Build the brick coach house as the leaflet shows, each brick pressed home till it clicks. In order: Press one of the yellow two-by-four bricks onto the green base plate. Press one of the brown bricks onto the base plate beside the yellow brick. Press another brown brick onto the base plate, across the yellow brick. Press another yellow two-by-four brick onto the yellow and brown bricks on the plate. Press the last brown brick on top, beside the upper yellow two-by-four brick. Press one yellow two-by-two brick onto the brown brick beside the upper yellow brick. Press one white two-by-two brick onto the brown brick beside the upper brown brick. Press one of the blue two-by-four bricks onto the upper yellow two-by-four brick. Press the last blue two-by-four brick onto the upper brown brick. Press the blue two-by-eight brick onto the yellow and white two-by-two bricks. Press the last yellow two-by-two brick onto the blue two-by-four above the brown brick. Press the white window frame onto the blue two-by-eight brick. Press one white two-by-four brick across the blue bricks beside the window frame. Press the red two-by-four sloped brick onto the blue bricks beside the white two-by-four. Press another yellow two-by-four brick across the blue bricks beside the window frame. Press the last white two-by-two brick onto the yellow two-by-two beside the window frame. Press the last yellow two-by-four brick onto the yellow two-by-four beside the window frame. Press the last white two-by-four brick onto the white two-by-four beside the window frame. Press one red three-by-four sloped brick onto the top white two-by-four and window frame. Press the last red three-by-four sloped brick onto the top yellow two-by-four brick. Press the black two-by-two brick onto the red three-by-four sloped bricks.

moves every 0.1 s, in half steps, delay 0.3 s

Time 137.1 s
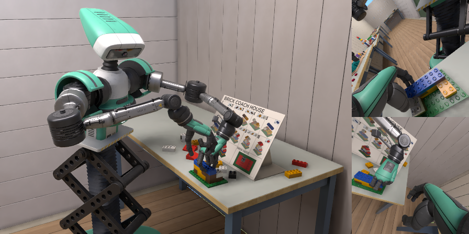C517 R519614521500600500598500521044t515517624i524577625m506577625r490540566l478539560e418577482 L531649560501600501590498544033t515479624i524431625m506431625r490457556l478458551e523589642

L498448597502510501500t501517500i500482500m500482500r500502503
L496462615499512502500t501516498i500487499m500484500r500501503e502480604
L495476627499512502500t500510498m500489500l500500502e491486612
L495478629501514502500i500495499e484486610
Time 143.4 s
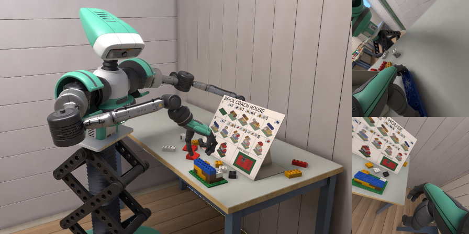C517 R519614521500600500598500521044t515517624i524577625m506577625r490540566l478539560e418577482 L562663696500600501596500527096t515527615i521382617m504382619r488382615l471385595e511587697

Lt501492504i500507503m500505503r500505503l500505504
Lt502492504i500508504
Lt501492504i500509504m500505502l500503502
Lt499492503i500511505r500502501
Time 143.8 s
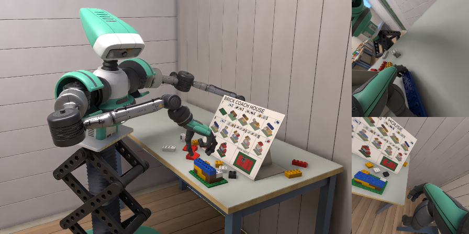C517 R519615521500600500598500521044t515517624i524577625m506577625r490540566l478539560e418577482 L563663696500600501596500527096t513526614i521383617m504382618r488385617l472388597e511587696

Lt498492503i499512505m500506502
Li499513505m500507502
L498500499t498491503i500514505
L498490499
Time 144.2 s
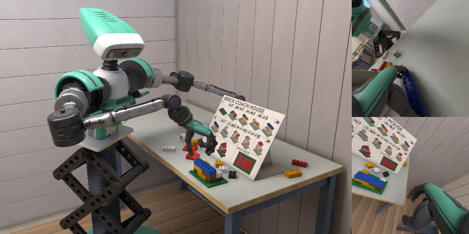C517 R519615521500600500598500521044t515517624i524577625m506577625r490540566l478539560e418577482 L563663696500600501596500527096t515522617i521383618m504384620r488390620l472394601e511587696

L498478499t497489504i500515506m501507502
L495458496t498488504m500508502
L484442489500494500500t498486504i499516505m500508502
L464432473500486500500
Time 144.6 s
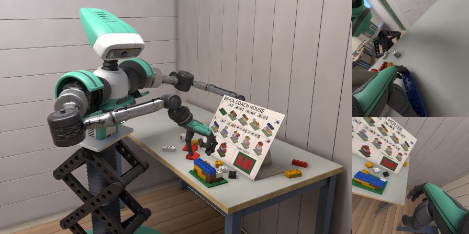C517 R519615521500600500598500521044t515517624i524577625m506577625r490540566l478539560e418577482 L562662696500600501596500527096t514522617i522384618m504384620r488391620l472394601e511586697

L440430456500476500500t499484505i499517506m500508502
L423432441498470499500
L415434434498464499500t499483505i499519506m500510502
L411436431498462501500
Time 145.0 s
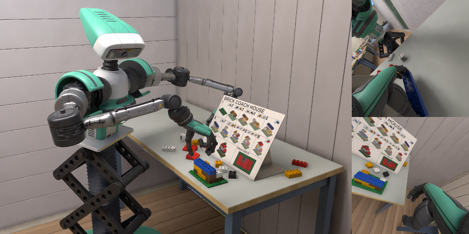C517 R519615521500600500598500521044t515517624i524577625m506577625r490540566l478539560e418577482 L558651693500600502594499533096t514522618i522384618m504384620r488391620l472394601e506581704

L412438427498462501500t499481505i499520506
L421444418498462501500t499479506m500510502e436480534
L431448408498460501500e447488525
L444456397498458501500t499477506i499522506m500511502e465498515
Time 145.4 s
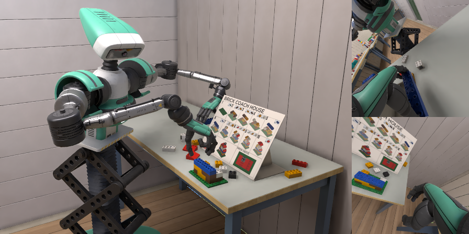C517 R519615521500600500598500521044t515517624i524577625m506577625r490540566l478539560e418577482 L541638680501600502584498554096t513522618i522384618m504384620r488391620l472394601e490574717

L459462387498456501500
L476474379498458501500t500475507i499523507m500512503
L492482375498460501500
L507490373498462501500t500473507i499524507
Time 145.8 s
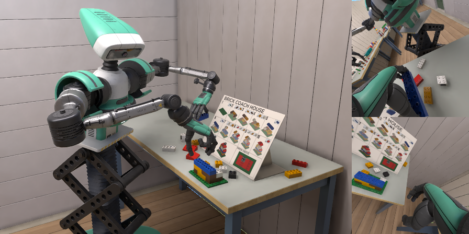C517 R519614521500600500598500521044t515517624i524577625m506577625r490540566l478539560e419577482 L528628662501600501566498575096t513522618i522384619m504385620r488391620l472394601e479571723

L517498374498462499500
L525502374498462499500t500470507i499525506m500512502
L528504373498462499500
L530506373498462499500
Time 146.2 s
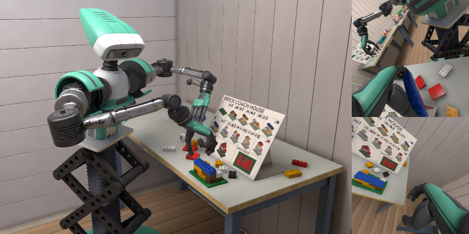C517 R519614521500600500598500521044t515517624i524577625m506577625r490540566l478539560e419578482 L527625637500600501544499590096t513523617i522385619m504385621r488391620l472394601e484572721

L527508375499460498500t500472507e573508440
L523510374499458498500
L521510375499454498500i498525507
L514514377499450498500
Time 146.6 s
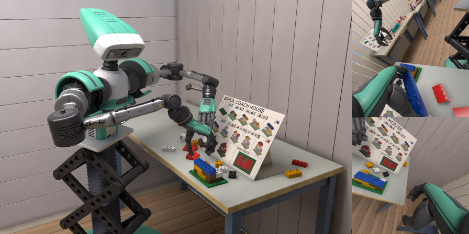C517 R519614521500600500598500521044t515517624i524577625m506577625r490540566l478539560e419578482 L531626613499600501519499598096t513523618i522385619m504385620r488391620l472394601e499575711

L508518382499446498500
L502530390499446498500
L499542406499450498500
L498552433499462498500t499473507
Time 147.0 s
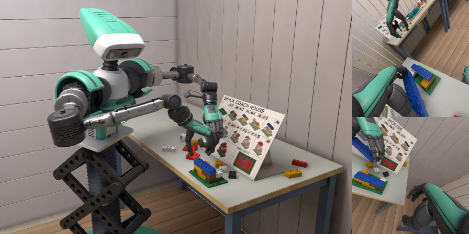C517 R519615521500600500598500521044t515517624i524577625m506577625r490540566l478539560e418577482 L534628589500600501488498599096t514523618i521385619m504385620r488391620l472394601e512577697

L497556458499476498500
L500546479499488498500
L500532492t499474507e503508488
L501514498
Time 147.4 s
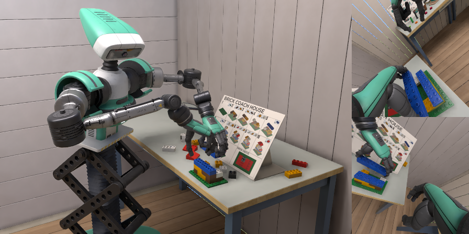C517 R519615521500600500598500521044t515517624i524577625m506577625r490540566l478539560e418577482 L534636572500600501459499591096t513523618i521385619m504385620r488391620l472394601e521580681

hold
hold
L500500500t499475506m501511502
hold
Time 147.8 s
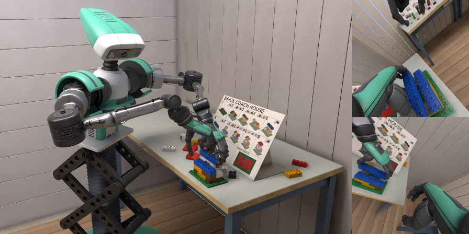C517 R519615521500600500598500521044t515517624i524577625m506577625r490540566l478539560e419578482 L534642571500600501456500590096t513523618i521385619m504385620r488391620l472394601e522583678

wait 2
L504508499497500503500i499527507m501512503
L509518498494500507500
L509524498494500507500
L504524499
L498524499
L494522498
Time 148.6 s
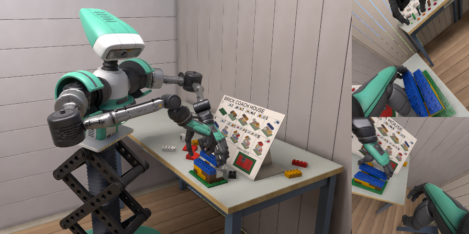C517 R519614521500600500598500521044t515517624i524577625m506577625r490540566l478539560e418578482 L535644570498600499456500590096t513523618i522385619m505385621r488391620l472394601e521584678

L496514499
L498508499
L500506500t499477506m500512502
L500506500
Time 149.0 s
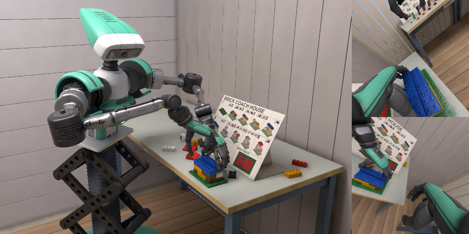C517 R519615521500600500598500521044t515517624i524577625m506577625r490540566l478539560e418578482 L535649570497600497456501590096t513523618i522385619m505385621r488391620l472394601e521586678

hold
hold
hold
hold
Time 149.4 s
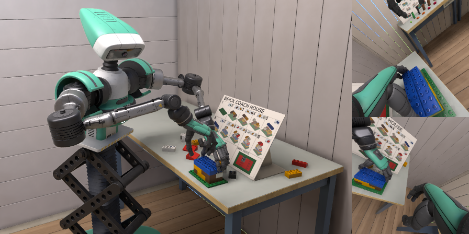C517 R519614521500600500598500521044t515517624i524577625m506577625r490540566l478539560e418578482 L535650570497600497456501590096t513523618i522385619m505385621r488391620l472394601e521587677

hold
L500504500
L500508500
L500514500
L499516502t499477506i498528507
L501520502
L501524502
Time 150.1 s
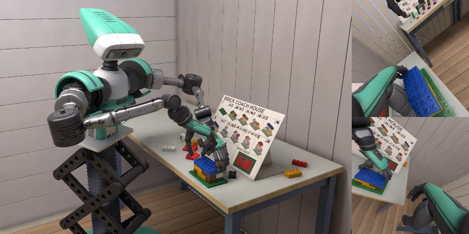C517 R519614521500600500598499521044t515517624i524577625m506577625r490540566l478539560e419578482 L535650570497600497456501590096t513523617i522385619m505385620r488391620l472394601e521587677

L501524502
Lt503465508i499521506m499511502
hold
hold
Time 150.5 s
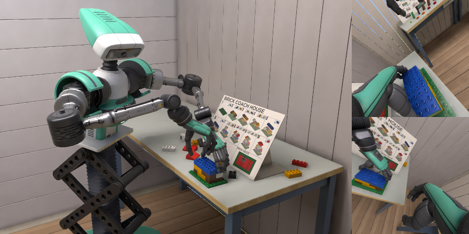C517 R519614521501600500598499521044t515517624i524577625m506577625r490540566l478539560e418578482 L535651570497600497456502590096t513524617i522385619m505386620r488391620l472394601e521587677

hold
L500524500
L500530500
L501534502
L501536502
Lt502464508i499523507m500513503
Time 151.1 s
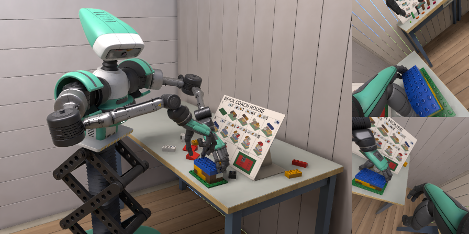C517 R519614521501600500598499521044t515517624i524577625m506577625r490540566l478539560e419578482 L535651570497600497456502590096t514523618i521384619m504385620r488391620l472394601e521587677

hold
Lt502462508i499525508
hold
hold
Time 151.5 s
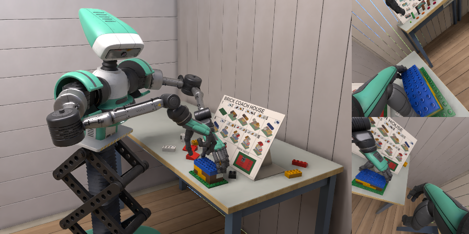C517 R518614521501600500598499521044t515517624i524577625m506577625r490540566l478539560e418578482 L535652569498600496456503590096t515523618i521383618m504384620r488391620l472394601e521588677

L499516504t503480507i499512505m500507502
L499504504t500501500i500501500m500501500
L499500502t500502499i500500499m500500499r500499499l500499499
L499496502t499502499i500499499m500499499r500498499l500498499
L499474502t500502498i500499499m500498498r500497498l500497498
L503450505500496500500t502502498i500498499m500498498r500496498l500497498e502472509
L512438524501482498500t497506495i500494495m500493494r500489493l500491493
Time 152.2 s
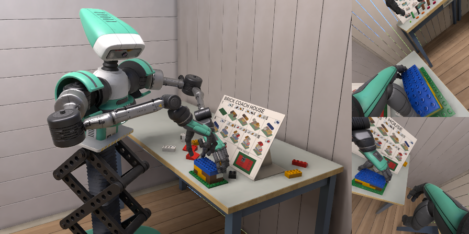C517 R519615521500600500598500521044t515517624i524577625m506577625r490540566l478539560e418578482 L535652570497600497456501590096t516525617i521381616m504383619r488391620l472394601e521588677

L520444547501464498500t499505496i500496496m500494496r500491494
L527466566502444499500m500496497r500492494
L530486571502430499500r500494496l500496496
L529504566502422499500r500496497l499496496
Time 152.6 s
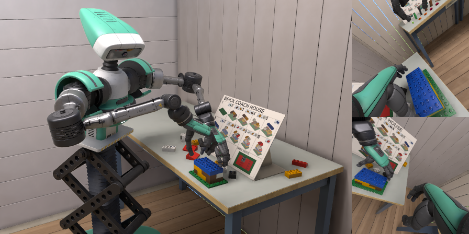C517 R519614521501600500598499521044t515517624i524577625m506577625r490540566l478539560e418577482 L536644571498600497452501588096t516528614i522378614m504379616r488385617l472390598e521584679

L527512560502420499500l499496496e498506501
L523520550504422499500t500499500l499496496
L519526543504430499500
L514536533504442499500
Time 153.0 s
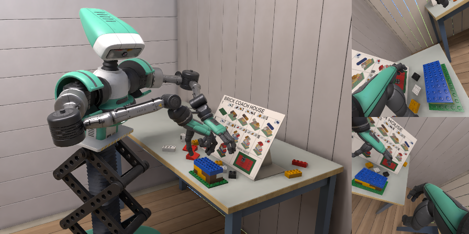C517 R519614521500600500598500521044t515517624i524577625m506577625r490540566l478539560e418577482 L541640585500600497419501559096t515531612i521376612m504375613r488376610l472384593e518583687

L511540526502456499500
L506538516502474501500
L502528507502488501500
L499516502
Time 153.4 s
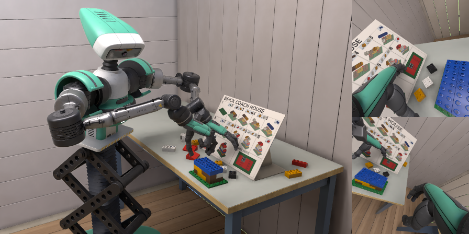C517 R519614521500600500598500521044t515517624i524577625m506577625r490540566l478539560e418577482 L546645593501600498401501514096t515531611i521376612m504375613r488375610l471381590e518586684

Lr499499500
hold
hold
Lr499500500
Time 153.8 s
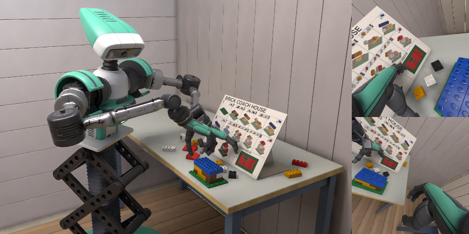C517 R519614521500600500598500521044t515517624i524577625m506577625r490540566l478539560e418577482 L546650595501600500400501502096t515530611i521376612m504375613r488376610l471381590e519589682

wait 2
Lt500500501i500501501r501500500
Lt500496504i500505505m501503502r500509504l500501500
Lt502491507i502508508m501509507r500541506l501520513
Lt501486509i502515510m502514510r501577482l504557512
Lt501486507i502512507m502515509r503571459l507575485
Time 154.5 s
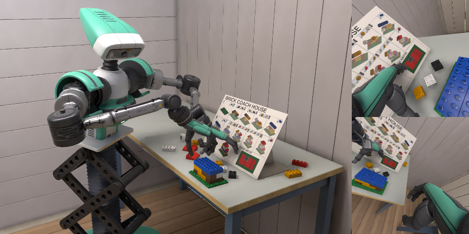C517 R519614521500600500598500521044t515517624i524577625m506577625r490540566l478539560e418577482 L547651595501600500400501502096t515530612i521376612m504375613r487375610l471381590e519589682

Lt501490505i501510505m501510506r500541453l506557457
Lt499495502r501511471l504524461
Ll500503479
Lm500501500l500500494
